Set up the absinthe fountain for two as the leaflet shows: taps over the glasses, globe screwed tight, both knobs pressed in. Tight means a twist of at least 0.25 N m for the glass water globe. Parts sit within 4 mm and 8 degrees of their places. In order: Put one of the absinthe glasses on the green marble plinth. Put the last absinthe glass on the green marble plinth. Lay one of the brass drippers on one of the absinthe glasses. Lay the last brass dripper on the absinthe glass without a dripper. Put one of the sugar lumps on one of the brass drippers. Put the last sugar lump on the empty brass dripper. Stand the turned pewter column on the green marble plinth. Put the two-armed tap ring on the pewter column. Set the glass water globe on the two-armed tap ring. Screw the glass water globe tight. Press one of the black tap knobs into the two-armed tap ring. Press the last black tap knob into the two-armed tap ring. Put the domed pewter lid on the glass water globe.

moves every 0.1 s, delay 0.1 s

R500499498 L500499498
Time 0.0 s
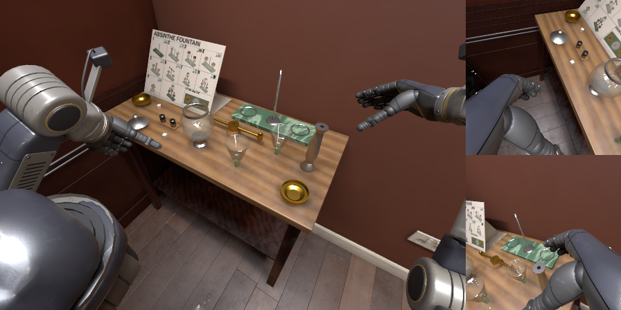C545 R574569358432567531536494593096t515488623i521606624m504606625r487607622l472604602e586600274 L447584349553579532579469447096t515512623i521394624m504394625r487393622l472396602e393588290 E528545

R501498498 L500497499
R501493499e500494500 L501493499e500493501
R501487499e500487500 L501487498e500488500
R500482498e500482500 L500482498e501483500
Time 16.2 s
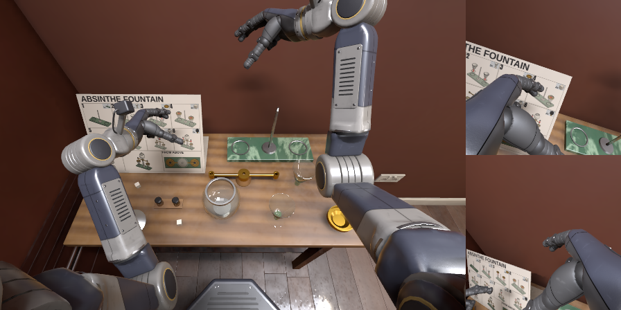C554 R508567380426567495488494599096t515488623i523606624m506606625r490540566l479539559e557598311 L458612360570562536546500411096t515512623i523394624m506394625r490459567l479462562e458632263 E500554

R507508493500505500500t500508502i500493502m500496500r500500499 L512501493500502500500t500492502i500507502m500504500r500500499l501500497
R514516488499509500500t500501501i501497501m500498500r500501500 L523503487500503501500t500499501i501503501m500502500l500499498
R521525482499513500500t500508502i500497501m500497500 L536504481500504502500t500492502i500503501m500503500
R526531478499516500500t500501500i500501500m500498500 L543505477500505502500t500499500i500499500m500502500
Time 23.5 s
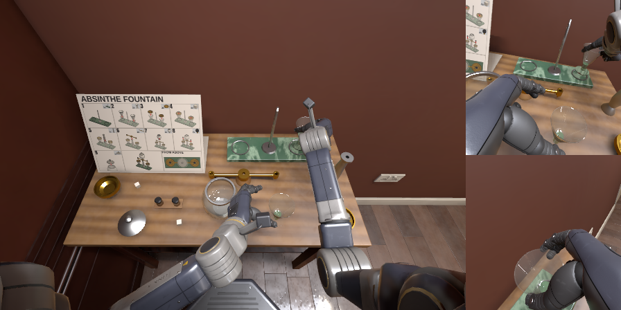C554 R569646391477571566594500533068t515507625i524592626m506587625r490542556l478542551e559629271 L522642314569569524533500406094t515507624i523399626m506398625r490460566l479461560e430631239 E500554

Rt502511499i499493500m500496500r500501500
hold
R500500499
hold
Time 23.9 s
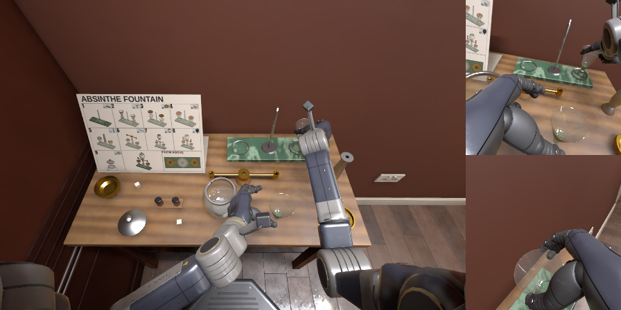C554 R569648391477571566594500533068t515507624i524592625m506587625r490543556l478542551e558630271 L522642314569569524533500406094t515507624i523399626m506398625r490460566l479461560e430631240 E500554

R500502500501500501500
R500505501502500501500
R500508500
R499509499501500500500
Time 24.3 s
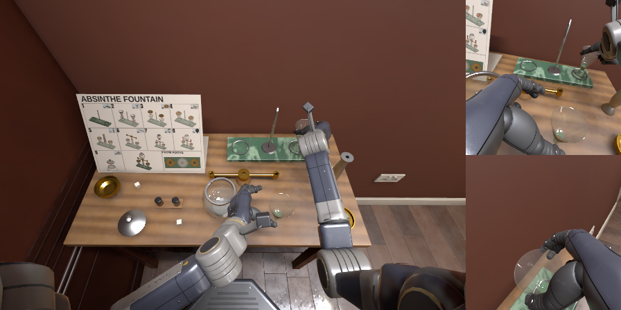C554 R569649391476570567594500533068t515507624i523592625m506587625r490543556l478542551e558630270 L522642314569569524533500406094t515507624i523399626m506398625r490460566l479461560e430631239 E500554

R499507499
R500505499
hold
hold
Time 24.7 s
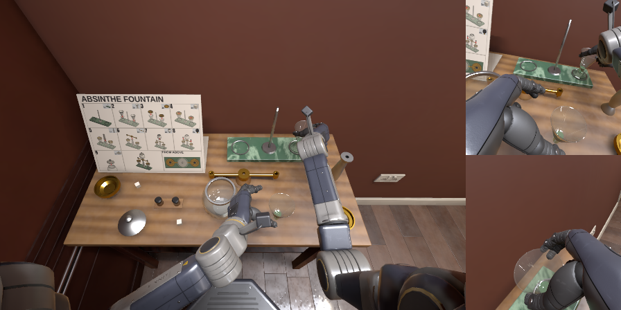C554 R569652392476569568594500533067t517507624i524592625m506587625r490543556l478542551e558630270 L522642314569569524533500406094t515507624i523399626m506398625r490460566l479461560e430631240 E500554

hold
R499499500t499511500i499494501m500497500
R499496499
R499496499
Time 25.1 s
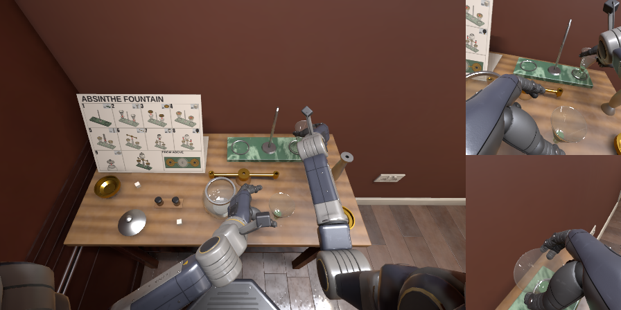C554 R569652392476569568594500533067t517507624i524592625m506587625r490543556l478542551e558630270 L522642314569569524533500406094t515507624i523399626m506398625r490460566l479461560e430631240 E500554

hold
hold
hold
R500498499499500499500
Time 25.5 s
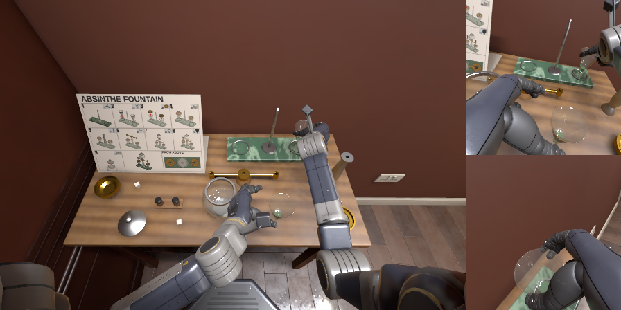C554 R569651391476570568594500533067t515507624i523592626m506587625r490543556l478542551e558630270 L522642314569569524533500406094t515507624i523399626m506398625r490460566l479461560e430631239 E500554

R500499499497500498500
R499502499
R499504499
hold
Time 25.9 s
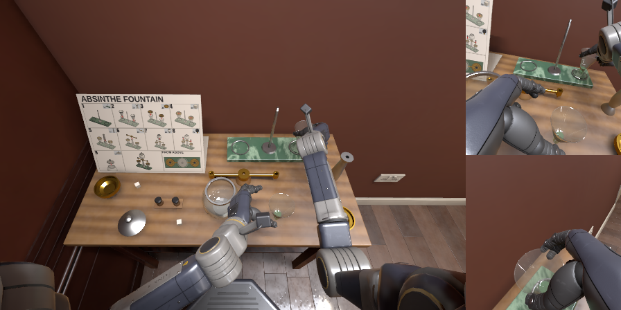C554 R569652391478572566594499533067t515507624i523592626m506587625r490543556l478542551e558630271 L522642314569569524533500406094t515507624i523399626m506398625r490460566l479461560e430631239 E500554

R500500499
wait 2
Rt500508500i499495500m501497500
Rt500503500i500498500m500499500
Rt500499500i500501500m500501500
Rt500498500i500502500m500502500
Rt500497500i500503500m500504500
Rt500496500i500504500m500505500
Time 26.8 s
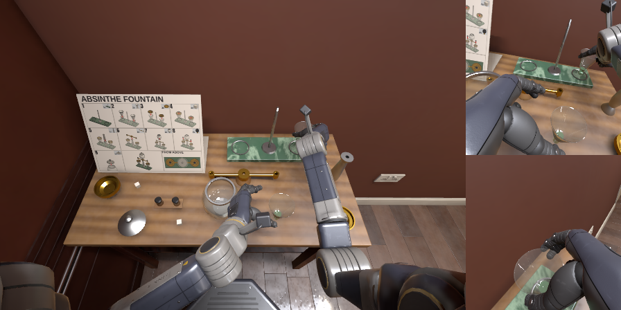C554 R569653391478572566594499533070t515506624i524594625m506588625r490543556l478542551e558630271 L522642314569569524533500406094t515507624i523399626m506398625r490460566l479461560e430631240 E500554

Rt500488500i500508500m500511500r500498503l500498504
Ri500505500r500498506l500499503
Rr500499504l501498506
Ri500498500r500500502l500500503
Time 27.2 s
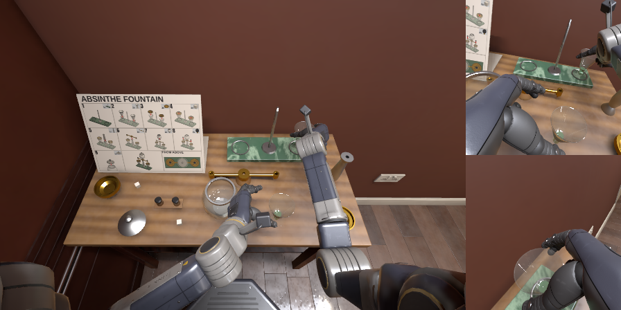C554 R569653391478572566594499533090t515495624i524602625m506598626r490541559l478541553e558630271 L522642314569569524533500406094t515507624i523399626m506398625r490460566l479461560e430631240 E500554

Ri500499500r500500502l500500503
Rl500500502
Rr500500502
Rr500500502
Rr500500502l500500501
R500498498r500500502 L500500499
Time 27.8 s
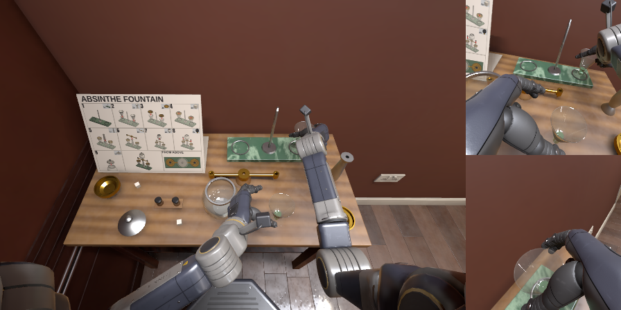C554 R569653391478572566594499533092t515493624i524600625m506600625r490541563l478540558e558630271 L522642314569569524533500406094t515507624i523399626m506398625r490460566l479461560e430631240 E500554

R501494494 L503504500
R503489489r500499501l501499501 L508509502
R506482483r500499501 L514516505
R508476478t500499500i500502500m500502500 L518521507
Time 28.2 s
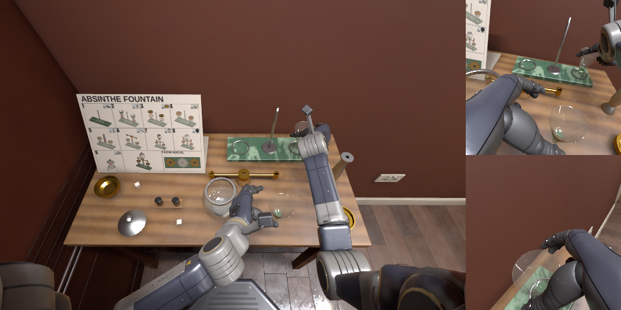C554 R570650389478572566594499533092t515493624i524600625m506600625r490541565l478540559e558630269 L524645314569569524533500406094t515507624i523399626m506398625r490460566l479461560e431631240 E500554

R511472475498501500500 L517520506
R512470473495503499500 L514516505
R515468471492505498500 L512513504
R519469469489506497500e507497509 L511511503
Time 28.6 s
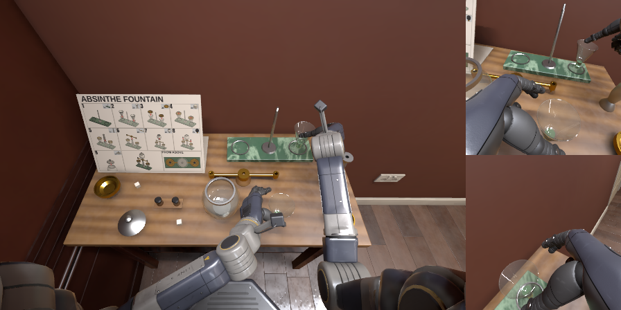C554 R574639379479574564595500531095t515492624i524602625m506602625r490540566l479539560e558632264 L531653318569569524533500406094t515507624i523399626m506398625r490460566l479461560e437633243 E500554

R521476464487507497500 L508508502
R520486459486507497500 L505505501t500495500i500501499m500504500
R517497456486505497500 L502502500t500487500i500509499m500512500
R515508454487504497500 Lt500487500i500510499m500512500
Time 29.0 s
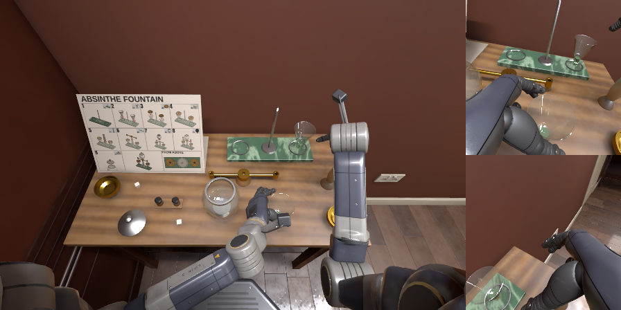C554 R583629362488585551598501521095t515492624i524602625m506602625r490540566l479539560e559631266 L535657319569569524533500406092t515506624i523400626m506399625r490460566l479461560e440633245 E500554

R512517454489503497500 Lt500488500i500511500m500512500
R509522456491502498500 Lt500494500i500513500m501512500
R507526458494502499500 Li500502500m501500500
R506529459496501499500 Lt501491500i500502500m500498500r500500499l500500499
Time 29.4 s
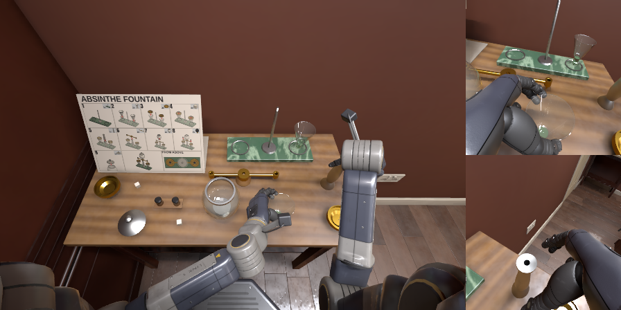C554 R589636342493593537599500517095t515492624i524602625m506602625r490540566l479539560e556633254 L536657319569569524533500406067t515494624i524411625m506415625r490460566l479461560e440633245 E500554

R504531461 L500500499t501485500i500502501m500499500r500500497l501500497
R503533462 Li500506501m500503500
R502534462 Lt501487499i499510500m500504499r500500497l501500497
R502532464 Li499511500r500500497l501500497
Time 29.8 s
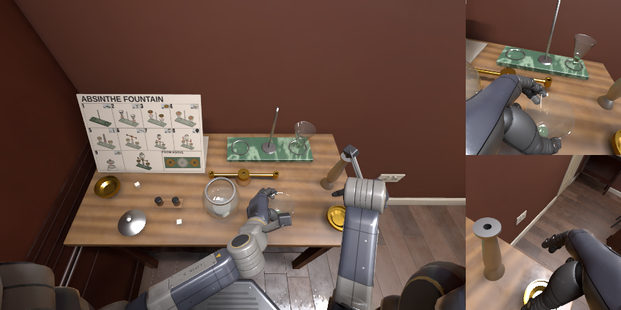C554 R591650325494594533599500516095t515492624i524602625m506602625r490540566l479539560e546632233 L536658319569569524533500406066t515491624i524408625m506413625r490460563l479461557e440633245 E500554

R502526471
R501518479 Li500508501r500500497l500500498
R500509489 Ll500500498
Lr500499497l500500498
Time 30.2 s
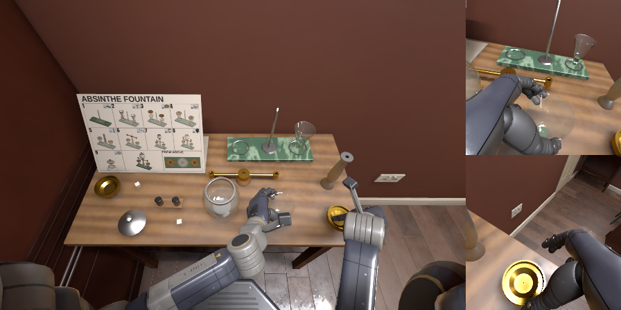C554 R592662312494594533599500516095t515492624i524602625m506602625r490540566l479539560e538626219 L536658319569569524533500406065t515492624i524410625m506415625r491460560l479461554e440633246 E500554

hold
hold
Li499509500r499499498l500499499
hold
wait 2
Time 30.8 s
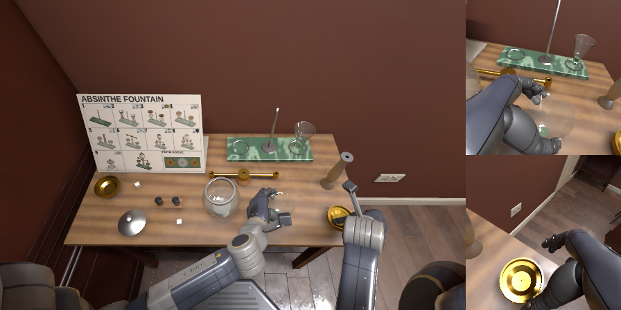C554 R592662312494594533599500516095t515492624i524602625m506602625r490540566l479539560e537626218 L536658319569569524533500406065t515492624i523410625m506414625r490458556l479460552e440633245 E500554

Lr500498499l500499499
R500500499
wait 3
L499492499
L499483501
L497472508501499500500
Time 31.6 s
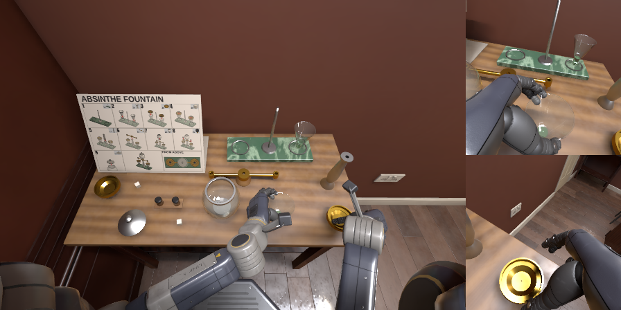C554 R592663312494594533599500516095t515492624i524602625m506602625r490540566l479539560e537626218 L536656319569569524533500406065t515492624i523410625m506414625r490457555l478459551e440633245 E500554

L492465517501497501500
L488466527500496500500
L485473536500495500500
L483483542500494500500
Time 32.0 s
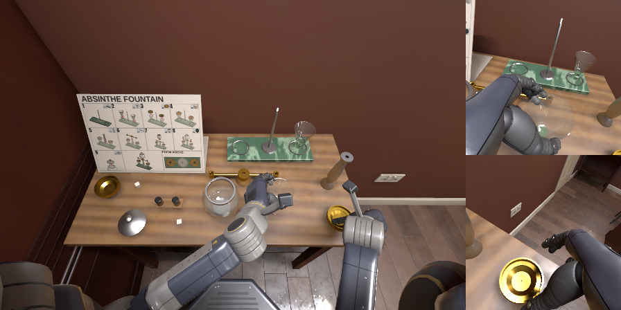C554 R592663312494594533599500516095t515492624i524602625m506602625r490540566l479539560e537626218 L533643327567569526536500407065t514492624i523410625m506414625r490457555l478459551e445634248 E500554

L482490544500494500500
L481495545501493500500e520498512
L480497545501493500500e521497513
L482498544500494500500t503487500l500499500
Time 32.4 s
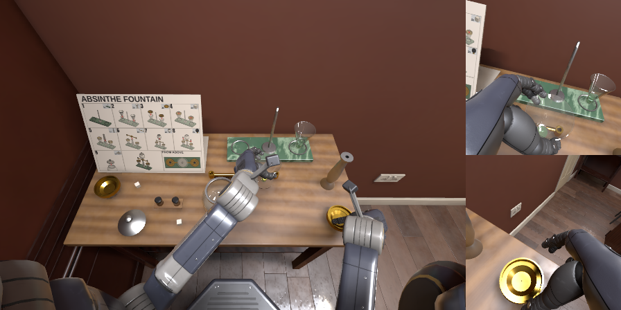C554 R592663311494594533599500516095t515492624i524602625m506602625r490540566l479539560e537626218 L525638347564569533545500411065t514492624i523410625m506414625r490457555l478459551e454633253 E500554

L481498545500493500500
L481499545501493499500
L481500545501493500500
L480502545501493500500
